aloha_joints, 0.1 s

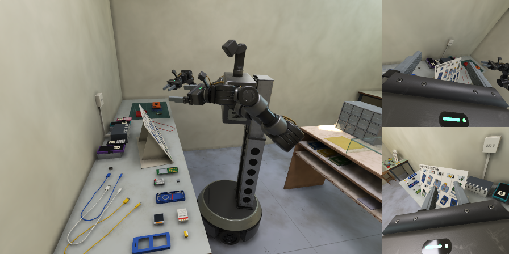R joints 58 34 -25 122 -66 -11 -90, 546 -78 351, 44 87 -25, 89 -45 1, 40. L joints 109 120 -64 126 -40 27 -65, 350 518 482, 91 -41 -11, -38 -90 20, 110. Torso joints 725. Base. Camera 212 1333 696, 10 -91 -41, -99 -11 2
[1.897, 2.100, -1.120, 2.192, -0.701, 0.475, -1.135, 1.00, 1.007, 0.585, -0.432, 2.131, -1.145, -0.184, -1.566, 0.36, 0.725, 0.000, 0.000, 0.000]

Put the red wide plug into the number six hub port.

[1.897, 2.100, -1.120, 2.193, -0.701, 0.475, -1.135, 1.00, 0.985, 0.583, -0.478, 2.160, -1.160, -0.380, -1.496, 0.36, 0.725, 0.000, 0.000, 0.000]
